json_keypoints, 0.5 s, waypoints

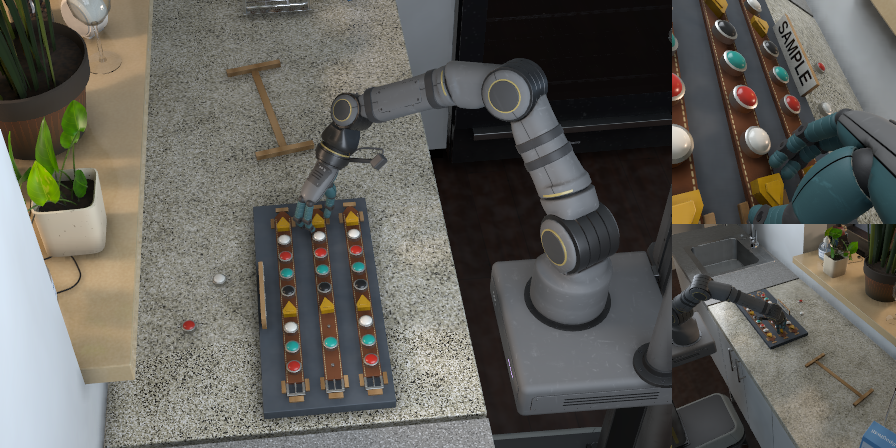R 483 -208 39, 0 0 -100, 78 63 0, 32, tips 13 18 104, 20 62 105, 6 62 105. Base. Camera 512 1194 1481, -3 -69 -72, -100 7 -3
{"arm": {"points": [482.7, -208.3, 159.5, 462.9, -224.2, 39.4, 503.1, -191.6, 39.6], "thumb": [12.9, 17.6, 104.1], "index": [20.3, 61.5, 104.9], "middle": [5.9, 62.3, 105.3]}, "base": [0.0, 0.0, 0.000]}

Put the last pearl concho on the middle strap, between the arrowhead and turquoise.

{"arm": {"points": [550.7, -171.0, 192.1, 523.4, -185.9, 72.0, 578.6, -155.5, 72.2], "thumb": [12.9, 11.2, 104.1], "index": [20.3, 66.2, 104.9], "middle": [4.9, 67.5, 105.3]}}
